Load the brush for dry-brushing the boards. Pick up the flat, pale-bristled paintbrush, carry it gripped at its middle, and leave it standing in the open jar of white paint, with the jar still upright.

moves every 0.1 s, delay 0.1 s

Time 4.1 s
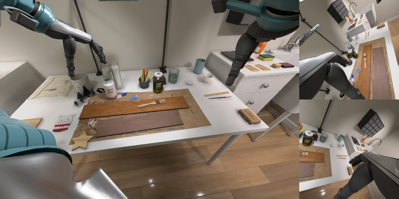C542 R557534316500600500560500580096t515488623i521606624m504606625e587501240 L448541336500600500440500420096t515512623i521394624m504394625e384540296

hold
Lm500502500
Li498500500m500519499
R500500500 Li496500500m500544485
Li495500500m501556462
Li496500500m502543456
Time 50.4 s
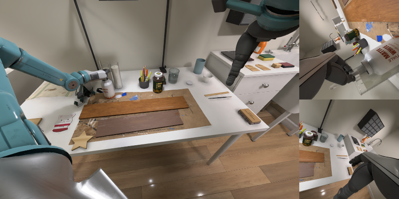C542 R557534316500600500560500580096t515488623i521606624m504606625e587501241 L428584403486526595401504485001t515461625i521445626m504445625e400513311

hold
hold
hold
hold
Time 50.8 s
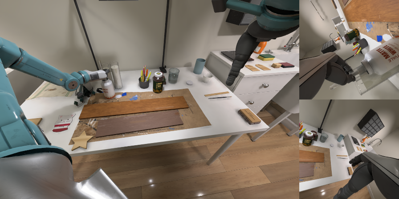C542 R557534316500600500560500580096t515488623i521606624m504606625e587501241 L428584402486526595401504485001t515461625i521445626m504445625e400513311

hold
hold
Lt502482493i499513494m500506497
Lt501493498i500506498m500502499
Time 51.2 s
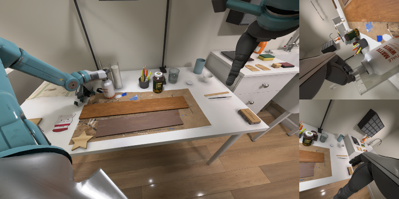C542 R557534316500600500560500580096t515488623i521606624m504606625e587501241 L428584402486526595401504485001t515461625i521445626m504445625e400513311

Lt500501500i500499500m500499500
Lt500501500
Lt500501500i500498500m500498500
Lt500501500i500498500m500498500
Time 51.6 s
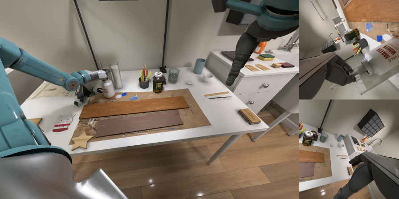C542 R557534316500600500560500580096t515488623i521606624m504606625e587501241 L428584403486526595401504485004t515463625i521444626m504443625e400513311

Lt500504500i500495500m500495500
Lt500504499
Lt500503499i500498499m500498500
Lt500501499m500501500
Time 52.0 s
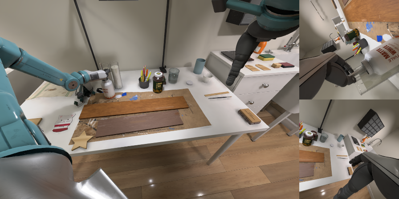C542 R557534316500600500560500580096t515488623i521606624m504606625e587501241 L428584403486526595401504485011t515466625i521440626m504439625e400513311

hold
hold
Lt500499500
hold
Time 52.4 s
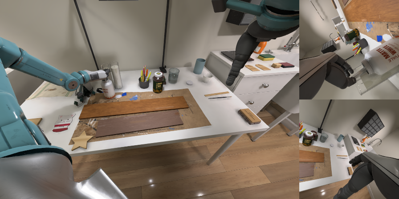C542 R557534316500600500560500580096t515488623i521606624m504606625e587501241 L428584403486526595401504485012t515467624i521440625m504440625e400513311

hold
hold
hold
hold
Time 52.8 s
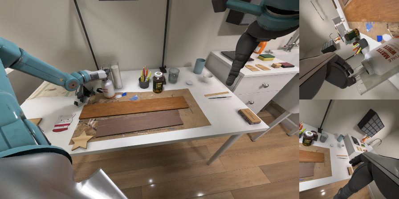C542 R557534316500600500560500580096t515488623i521606624m504606625e587501241 L428584403486526595401504485012t515467624i521440625m504440625e400513311

hold
hold
hold
hold
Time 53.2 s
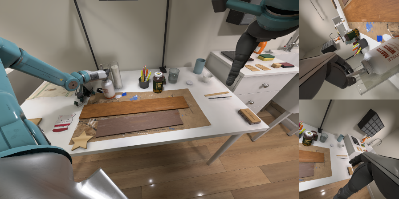C542 R557534316500600500560500580096t515488623i521606624m504606625e587501241 L428584403486526595401504485012t515467624i521440625m504440625e400513311

hold
hold
hold
Li500502500m500505500
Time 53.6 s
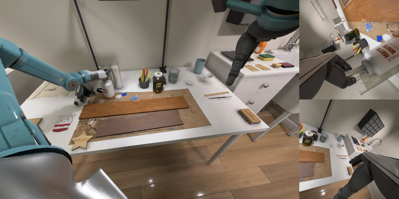C542 R557534316500600500560500580096t515488623i521606624m504606625e587501241 L428584403486526595401504485012t515467624i521440625m504440625e400513311

Li500499500
hold
Lm500505500
Lm500505500
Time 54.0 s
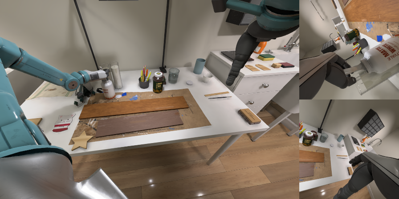C542 R557534316500600500560500580096t515488623i521606624m504606625e588501241 L428584403486526595401504485009t515466624i521439625m504445625e400513311

Lt500499500m500499500
Lt501493498i500504499m500500499
Lt501486496i500508498m500502498
Lt502481493i499512496m501505497
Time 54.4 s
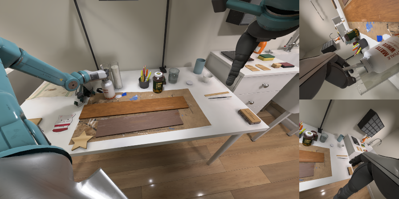C542 R557534316500600500560500580096t515488623i521606624m504606625e588501241 L428584403486526595401504485007t515465624i521439625m504446625e400513311

Lt499503501i500497501m500501501
Lt499504503m500501502
Lt500506502i500497501m500498501
Lt501498499i500504499m500500499
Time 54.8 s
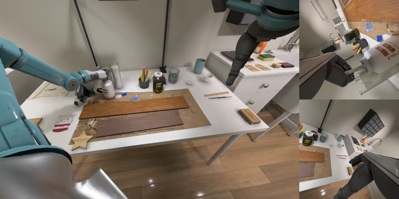C542 R557534316500600500560500580096t515488623i521606624m504606625e587501241 L428584403486526595401504485000t515459623i521441625m504449625e400513311

Lt500498500i500504500m500501500
Lt500498501m500499501
Lt499500502i500497501
Lt500498501m500498500
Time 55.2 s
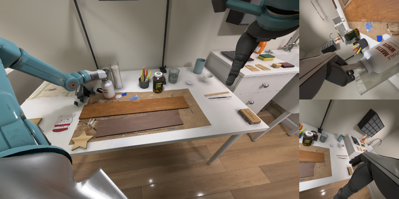C542 R557534316500600500560500580096t515488623i521606624m504606625e587501241 L428584403486526595401504485000t515459624i521444625m504449625e400513311

Lt501494498i500505499m500504499
Lt502487494i499511496m500507497
Lt502483492i499514495m500508497
Lt501487494i499510496
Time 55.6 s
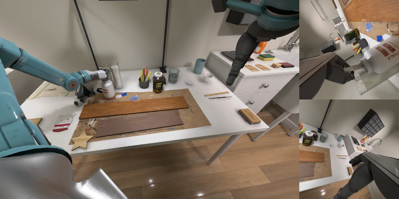C542 R557534316500600500560500580096t515488623i521606624m504606625e587501241 L428584403486526595401504485000t516455623i521445625m504450625e400513311

Lt500495498i500504499m500502499
Lt500502500i501500500m501500500
Lt500502500m501499500
hold
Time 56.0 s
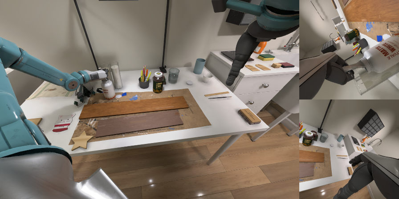C542 R557534316500600500560500580096t515488623i521606624m504606625e587501241 L428584403486526595401504485000t515456623i521445625m504451624e400513311

Lm500501500
Lm500501500
hold
hold
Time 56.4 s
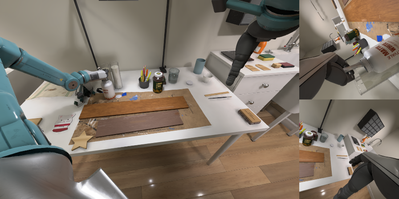C542 R557534316500600500560500580096t515488623i521606624m504606625e587501241 L428584403486526595401504485000t516457623i522445625m504451625e400513311

Lt499499500i499501500
Li499502500
hold
hold
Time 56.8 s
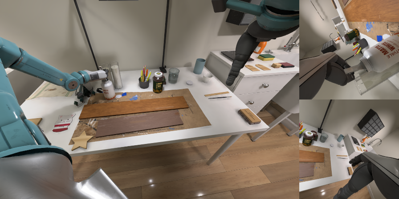C542 R557534316500600500560500580096t515488623i521606624m504606625e588501241 L428584403486526595401504485000t515457623i521445625m504451625e400513311

hold
hold
hold
hold
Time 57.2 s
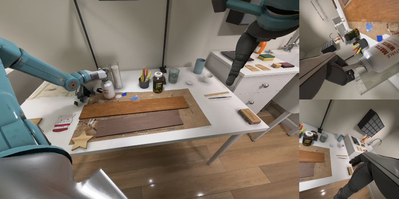C542 R557534316500600500560500580096t515488623i521606624m504606625e587501241 L428584403486526595401504485000t515457623i521446625m504451625e400513311

hold
hold
hold
hold
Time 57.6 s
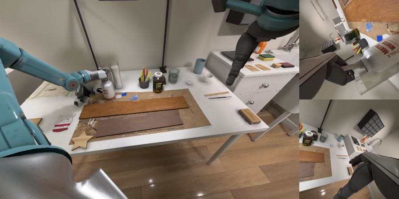C542 R557534316500600500560500580096t515488623i521606624m504606625e587501241 L428584403486526595401504485000t515458623i521446625m504451625e400513311

hold
hold
hold
hold
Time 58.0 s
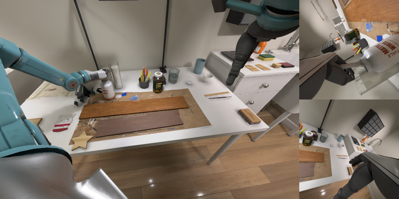C542 R557534316500600500560500580096t515488623i521606624m504606625e587501241 L428584403486526595401504485000t515458623i521446625m504451625e400513311

hold
hold
hold
hold
